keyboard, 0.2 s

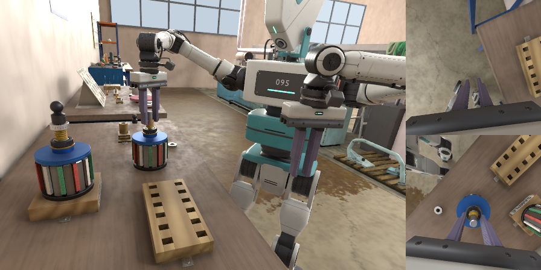R -177 242 816, 0 100 0, -57 0 -82, 42. L 256 262 515, 0 100 0, -100 0 -8, 22. Base. Camera 419, 2 33 94, 100 -6 0

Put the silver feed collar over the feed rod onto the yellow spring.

R> r32
